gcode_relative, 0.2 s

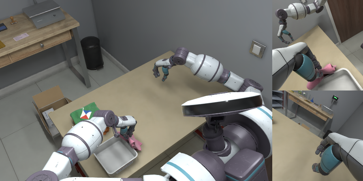R 779 -355 167, 3 10 -99, 100 6 4, 35, tips 22 30 153, 30 86 154, 6 86 155. L 567 82 141, 1 -2 -100, 1 100 -2, 0, tips 23 -39 154, 28 -59 153, 6 -57 153. Base. Camera -140 536 1307, 57 -42 -70, -63 -77 -5

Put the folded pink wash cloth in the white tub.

T2 G91 G1 X0.7 Y11.1 Z-2.6 A-0.1 B0.0 C-0.5 S0.0
